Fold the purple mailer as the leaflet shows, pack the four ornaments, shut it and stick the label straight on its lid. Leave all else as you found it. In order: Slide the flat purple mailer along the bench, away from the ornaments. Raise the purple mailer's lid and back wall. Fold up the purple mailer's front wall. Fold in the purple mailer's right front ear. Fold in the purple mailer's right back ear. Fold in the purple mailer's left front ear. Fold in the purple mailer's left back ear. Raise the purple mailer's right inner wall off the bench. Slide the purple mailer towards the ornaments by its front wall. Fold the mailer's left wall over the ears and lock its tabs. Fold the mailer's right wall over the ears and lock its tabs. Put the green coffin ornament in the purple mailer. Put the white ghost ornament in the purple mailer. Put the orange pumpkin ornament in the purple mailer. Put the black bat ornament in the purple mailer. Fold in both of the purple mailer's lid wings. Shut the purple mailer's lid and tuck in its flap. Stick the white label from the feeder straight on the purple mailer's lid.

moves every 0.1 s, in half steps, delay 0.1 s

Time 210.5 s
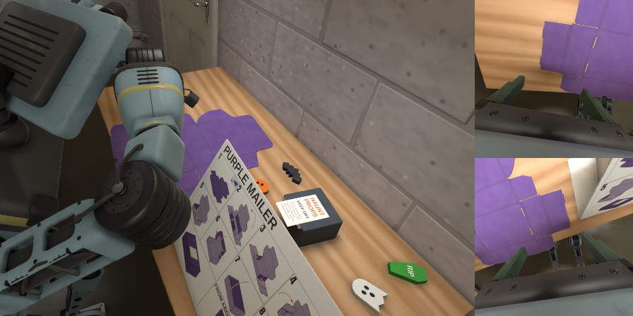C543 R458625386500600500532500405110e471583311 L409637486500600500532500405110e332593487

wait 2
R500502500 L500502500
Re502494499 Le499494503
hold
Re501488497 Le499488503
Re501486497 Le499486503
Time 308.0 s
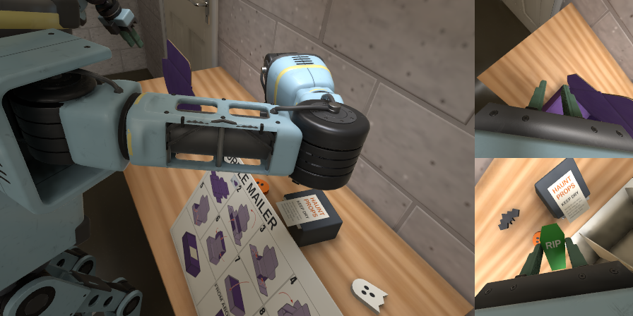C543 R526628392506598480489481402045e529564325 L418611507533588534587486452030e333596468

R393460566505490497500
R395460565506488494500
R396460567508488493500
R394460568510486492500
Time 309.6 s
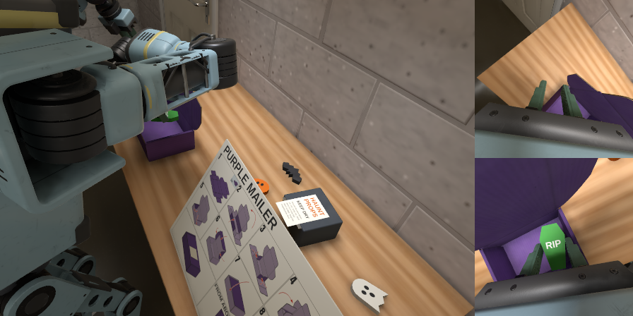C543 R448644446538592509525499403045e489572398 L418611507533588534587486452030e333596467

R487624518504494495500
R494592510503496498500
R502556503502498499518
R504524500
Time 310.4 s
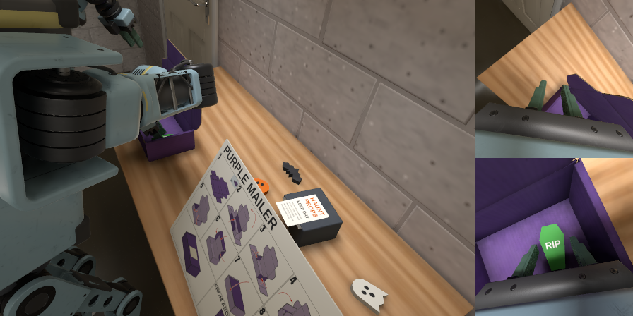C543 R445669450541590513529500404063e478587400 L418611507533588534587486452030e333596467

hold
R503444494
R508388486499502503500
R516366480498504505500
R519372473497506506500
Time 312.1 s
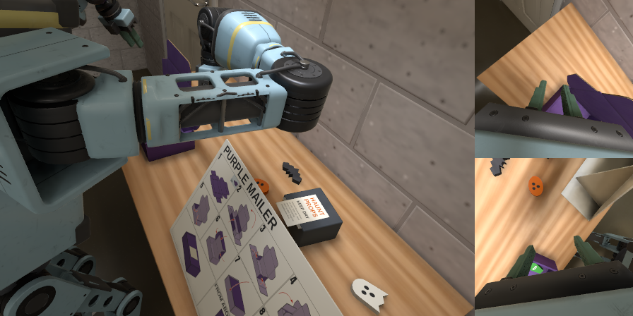C543 R491616410495597478474477406077e526564353 L418611507533588534587486452030e332596467

R598532421490518503500e516500409
R598534421494514501500e509504413
R598536421496512497500e502504414 L500498500
R598542421496512497500e497504421
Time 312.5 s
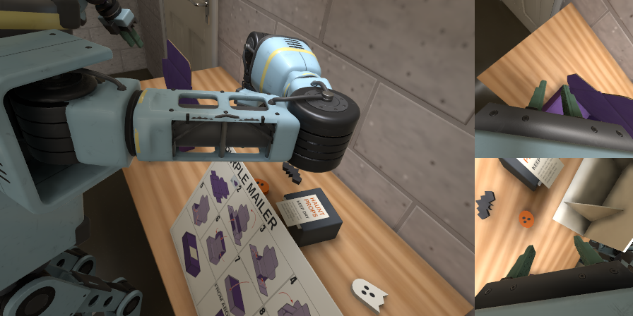C543 R512622393488595472462470412077e529565332 L418611507533588534587485452030e333596468

R598542421500510496500e494500428
R598546421502506495500
R595546420502504492500
R595546420502506492500
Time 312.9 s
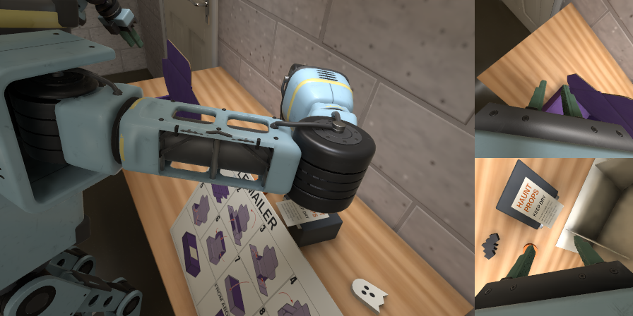C543 R534632375488596473455470416077e528565315 L418611507533588534587486452030e332596467

R595546420504506491500
R592548419506506490500
R590548415506506490500
R588548412507508487500
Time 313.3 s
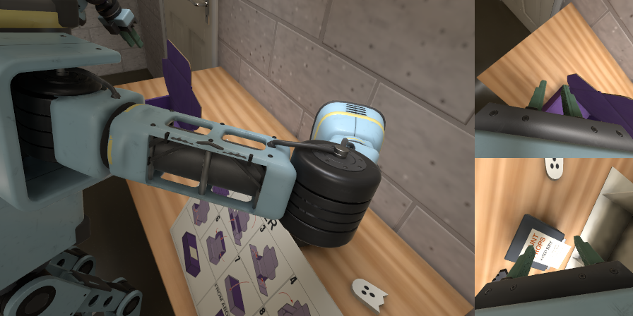C543 R554642357493597476450476417077e526566304 L418611507533588534587486452030e332596467

R586546411508510486500
R579544408511510483500
R565544400515514478500
R548540400517518477500
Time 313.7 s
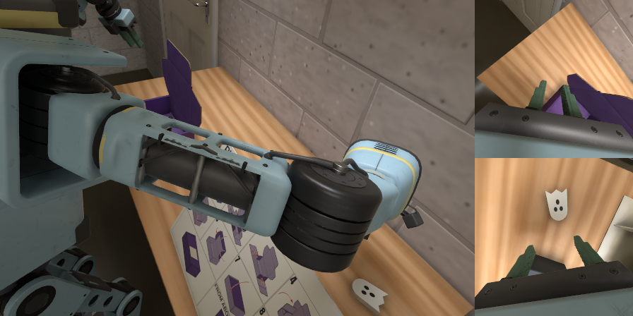C543 R573652337502598482442486419077e523566297 L418611507533588534587486452030e332596467

R526524435512512484500
R509506479505504493500
hold
hold
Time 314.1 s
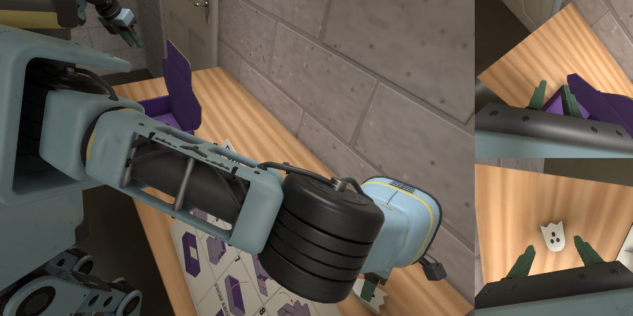C543 R580658323512599490435500424077e520563290 L417611507533588534587486452030e332596467

hold
hold
R503534496
R507564492500502500500
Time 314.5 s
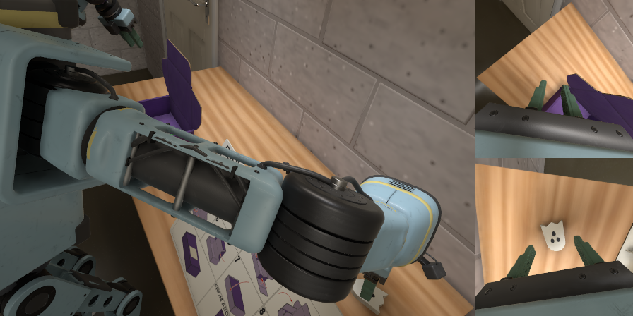C543 R580658323512599490435500424077e520563290 L418611507533588534587486452030e332596467

R506562494
R502542499
R500522500
hold
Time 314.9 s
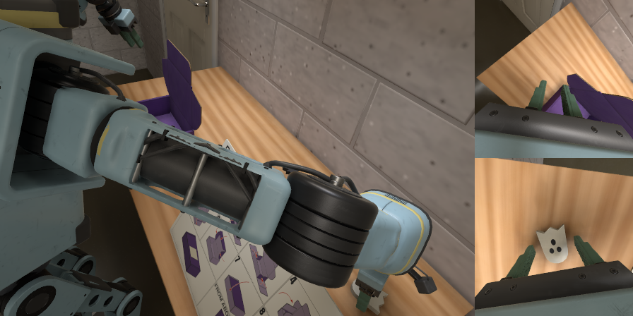C543 R581670322512599490434500425077e522568295 L418611507533588534587486452030e332596467

hold
R500500500500500500497
hold
R500500500500500500497
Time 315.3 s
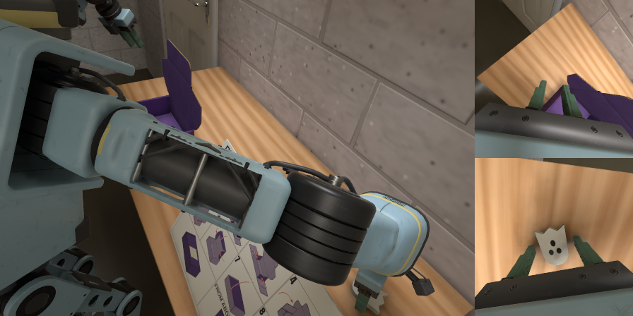C543 R581670322512599490434500425074e522569296 L418611507533588534587486452030e332596467

hold
R500498500500500500497
hold
R500500500500500500497
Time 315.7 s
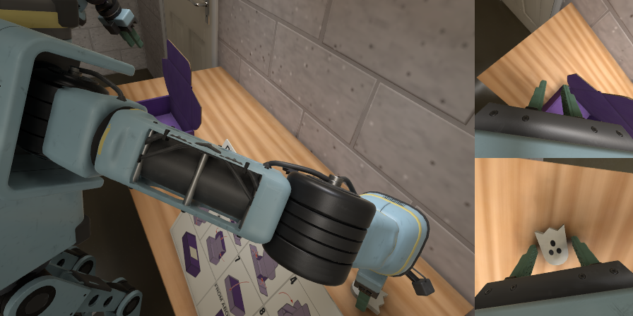C543 R581670322512599490434500425068e522569296 L418611507533588534587486452030e332596467

hold
R500500500500500500497
hold
R500500500500500500497
